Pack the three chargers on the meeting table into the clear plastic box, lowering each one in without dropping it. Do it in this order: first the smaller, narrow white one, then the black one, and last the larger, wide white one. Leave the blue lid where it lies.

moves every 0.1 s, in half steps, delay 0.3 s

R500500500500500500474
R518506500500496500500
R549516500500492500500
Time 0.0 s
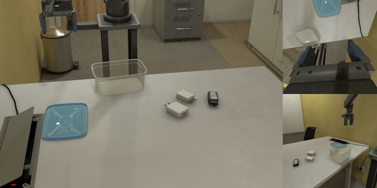C530 R429614555500600500401500484094

R576526500500488500500
R591532499500486500500
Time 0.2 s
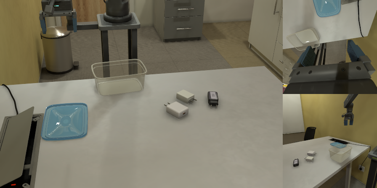C530 R431615555500600500401500483094

R598534500500484500500
R600534499500484500500
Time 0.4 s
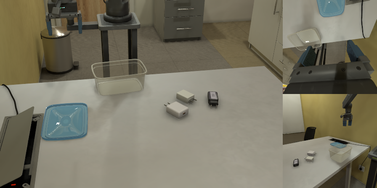C530 R438617555500600500402500479083

R600534499500482500500
R598534500499482498500
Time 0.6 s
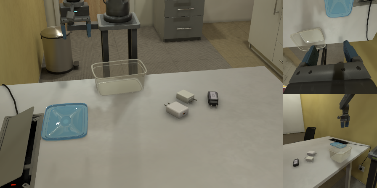C530 R446620555500600500403500475069

R598536500499484498500
R598536500502484499500
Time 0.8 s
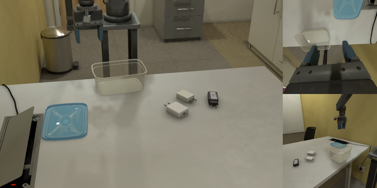C530 R460625555499600500406499467068

R598538500502484499500
R597538498499484498500
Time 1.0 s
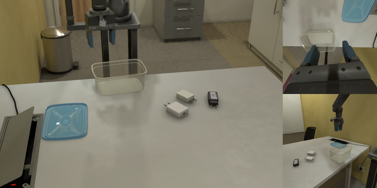C530 R470628555500600499408499462068

R597538498499484498500
R598538500500482500500
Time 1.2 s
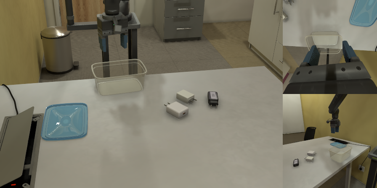C530 R481632555500600500410500456068

R598540500500482500500
R596542499500484500500
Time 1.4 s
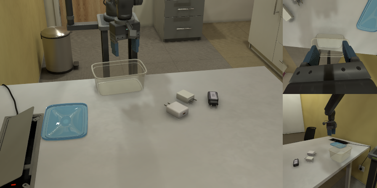C530 R491637555500600500413500451068

R596544499499484498500
R596544499499484498500
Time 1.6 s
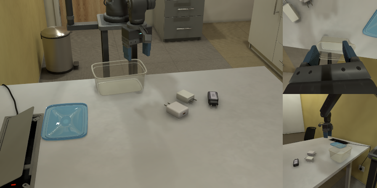C530 R502641555499600500417500445068

R593548498500484500500
R591550499500484500500
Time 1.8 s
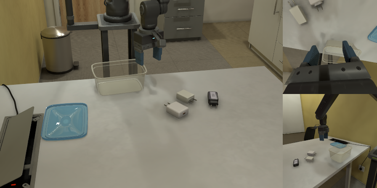C530 R512646555500600500420500440068

R588556501499482498500
R585560500499482498500
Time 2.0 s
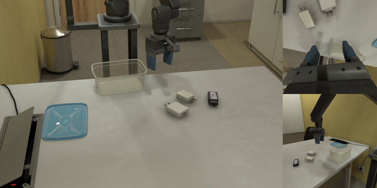C530 R522651555499600500424499435068

R569562499500486500500
R547560499500488500500
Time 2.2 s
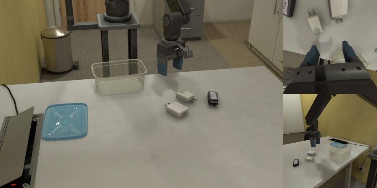C530 R532657555500600500428500431068

R524544499499492498500
R506520499
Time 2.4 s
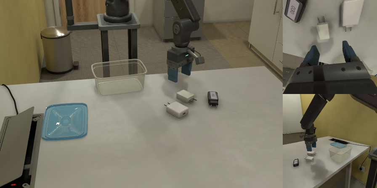C530 R540663555499600500432499427068

hold
hold
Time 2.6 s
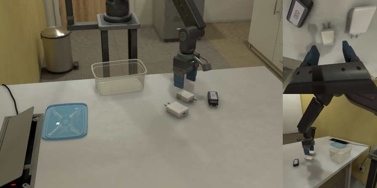C530 R543669555500600500435500424068

R500498500
hold
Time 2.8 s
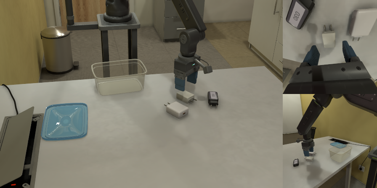C530 R543669555500600500435500424068

R500504500500502500500
R501524502500510500500
R502542504500518500500
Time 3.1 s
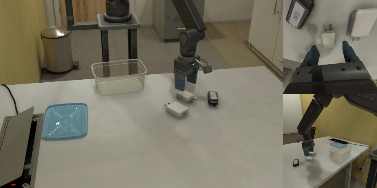C530 R543669555500600500435500424068

R502550504502516499500
R501546502500510500492
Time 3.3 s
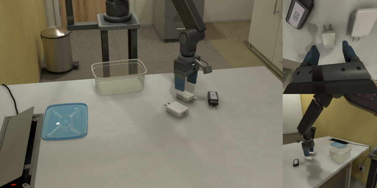C530 R543671555500600499432500426068

R498538501
R500526500
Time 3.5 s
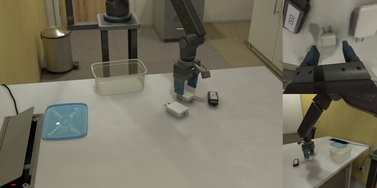C530 R543676555500600500428500431068

R502512499
R500504500
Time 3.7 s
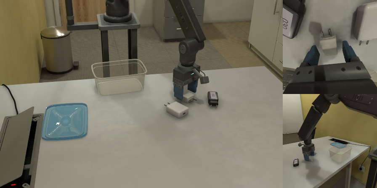C530 R543681556500600500426500432068

hold
R498500501500500500470
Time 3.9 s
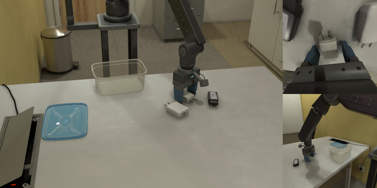C530 R543682555500600500426500432060

hold
R500500500
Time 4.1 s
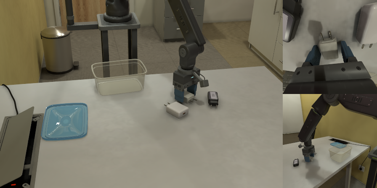C530 R543682555500600500427500432060

hold
hold
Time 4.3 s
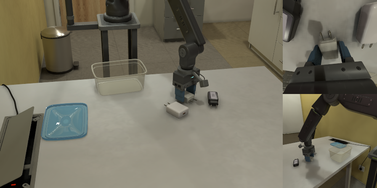C530 R543682555500600500426500432042

hold
hold
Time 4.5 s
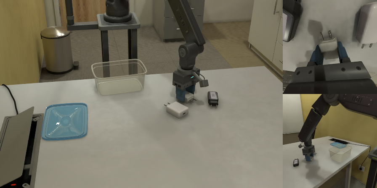C530 R543682555500600500426500432041

hold
R500478500500502500500
R496454502500506500500
R482430509500510500500
R465422520502514499500
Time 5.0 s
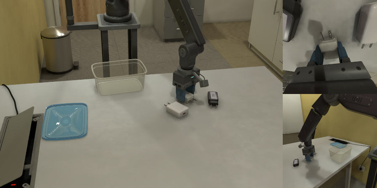C530 R543681556500600500426500433041

R446424530502518499500
R430434535501520502500
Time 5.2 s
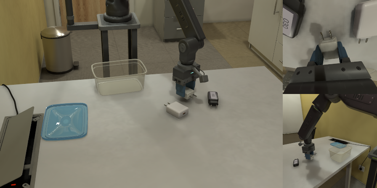C530 R541674556500600500424500435041

R421444540501520502500
R417452544500520500500
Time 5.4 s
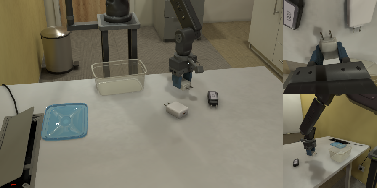C530 R536665559501600500420500440041

R414462548500518500500
R412470547501518502500
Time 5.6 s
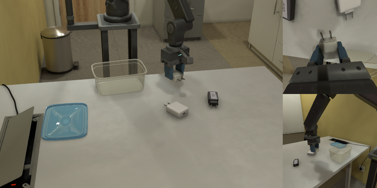C530 R528659563500600500416500446041

R409476546501520502500
R408482549500520500500
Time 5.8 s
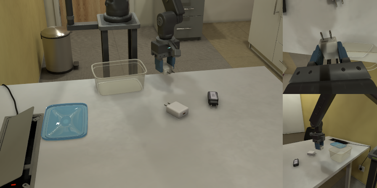C530 R518655568501600500412500452041

R408492549500518500500
R412502547501518502500
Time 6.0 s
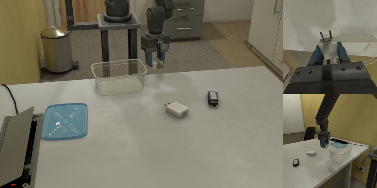C530 R509652573500600500409500459041

R429518538501516502500
R451528527500512500500
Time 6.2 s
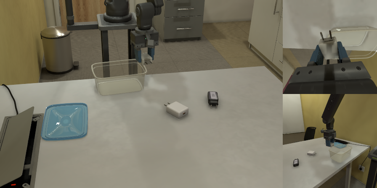C530 R499651578501600500406500465041

R473522513500508500500
hold
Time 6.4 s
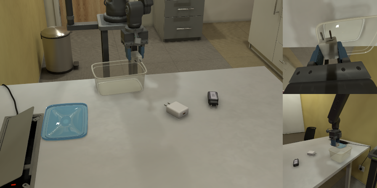C530 R491652583500600500404500471041

hold
hold
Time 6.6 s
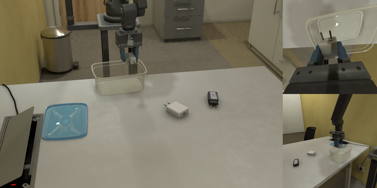C530 R487655584500600500403500474041

hold
R500530500
R499562503
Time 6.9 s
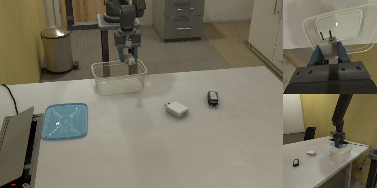C530 R487655584500600500403500475041

R499578503
R499580503
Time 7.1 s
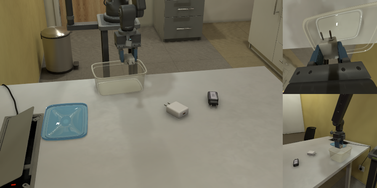C530 R487658584500600500403500474041

R500572500
R500560500
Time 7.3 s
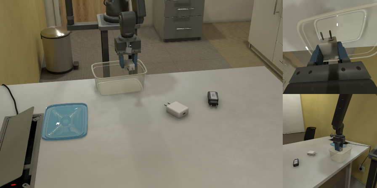C530 R487666585500600500403500474041

R500544500
R500530500500502500512
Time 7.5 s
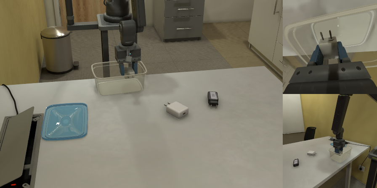C530 R487674585500600500403500474041

R500516500
R500506500500500500500
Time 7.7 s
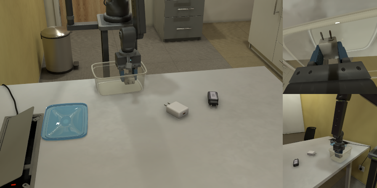C530 R487679585500600500403500474041

hold
hold
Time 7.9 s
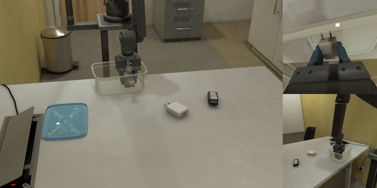C530 R487682585500600500403500475047

hold
R500464500
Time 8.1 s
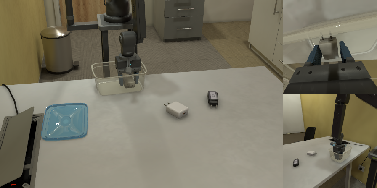C530 R487682585500600500403500475053

R500428500
R502404499
R512400496500504500511
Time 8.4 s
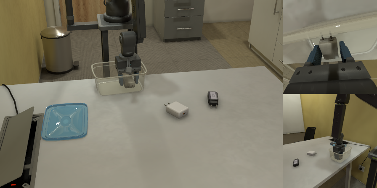C530 R487681585500600500403500475053

R542416486500508500500
R575442471501510502500
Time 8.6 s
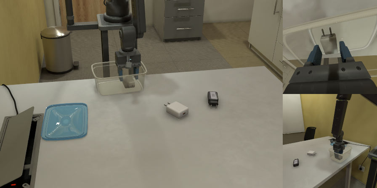C530 R487672585500600500403500475053

R595468461503512501500
R602486458502512499500
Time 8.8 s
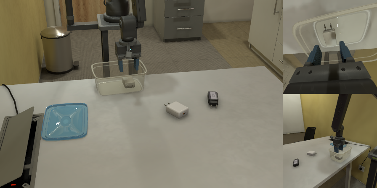C530 R489661584500600499403500477053

R605500459499512498500
R605506459500512500500
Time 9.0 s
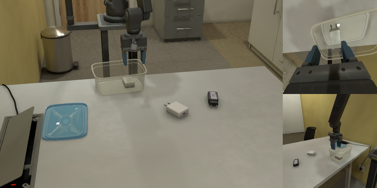C530 R498656580500600500402499481064

R603510459500512500500
R602514458499512498500
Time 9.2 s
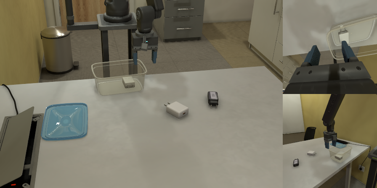C530 R509655576500600500401500485064

R602518458499512498500
R603520459500512500500
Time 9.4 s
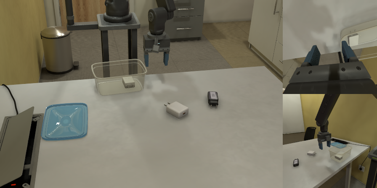C530 R521656572499600500401499490064

R603524459500512500500
R600526459499512498500
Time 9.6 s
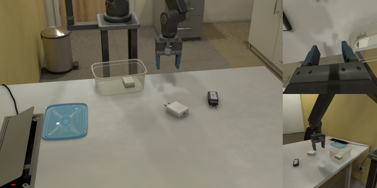C530 R531657567500600500400500494064

R598530459499512498500
R596532460499512498500
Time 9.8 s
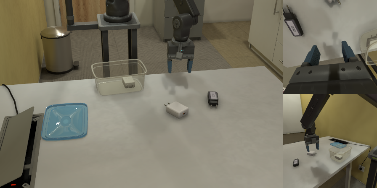C530 R543660563499600500400499499064

R581536466499510498500
R560534477499508498500
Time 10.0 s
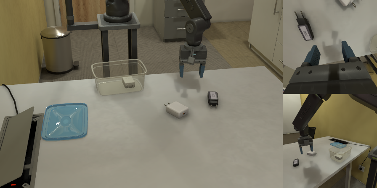C530 R551662560499600500400499502064

R531522487
R511508495
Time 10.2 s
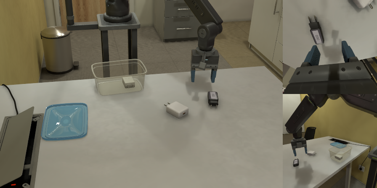C530 R563666555500600500400500508064

hold
R500500500500500500500
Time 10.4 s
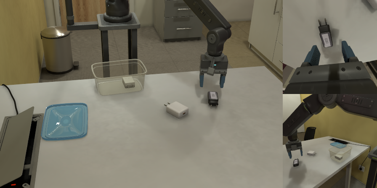C530 R569669553500600500401500511064

hold
hold
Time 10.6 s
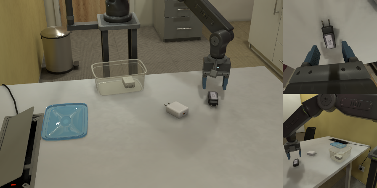C530 R569670553500600500401500511064

R500522500
R500544500
R501552502
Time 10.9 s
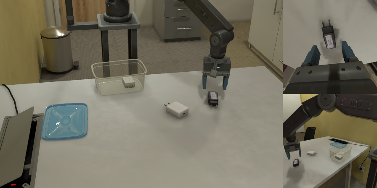C530 R569670553500600500401500511064

R502546499500500500492
R500538500
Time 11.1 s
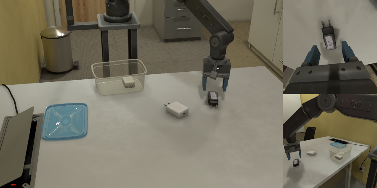C530 R569674553500600500401500511064

R500528500
R500514500
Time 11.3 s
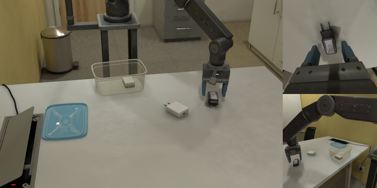C530 R570679553500600500401500511064

hold
R500500500
